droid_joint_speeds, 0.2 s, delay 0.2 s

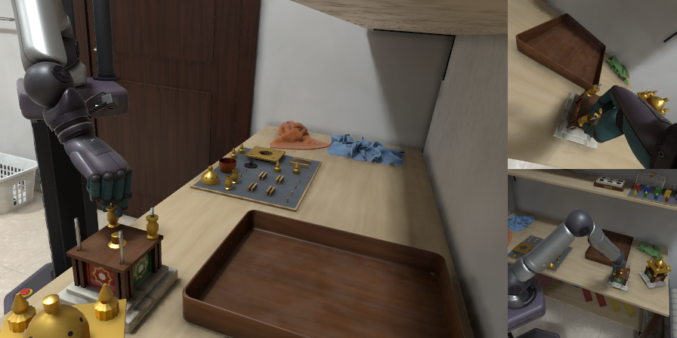R joints 15 48 10 90 50 20 -84, 644 7 145, 0 0 -100, 87 50 0, 8, tips 17 29 124, 16 60 126, 7 45 63, -10 43 56, -22 42 51. Torso joints 736. Camera 1263 -113 472, -77 52 -37, 54 84 8

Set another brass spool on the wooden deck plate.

[0.00, 0.00, 0.00, 0.00, 0.00, 0.00, 0.00, 0.77, -0.002, -0.016, 0.001, -0.005, 0.036, 0.000, 0.000, -0.005, 0.023, 0.001, -0.009, 0.015, -0.002, -0.005, 0.017, 0.000]
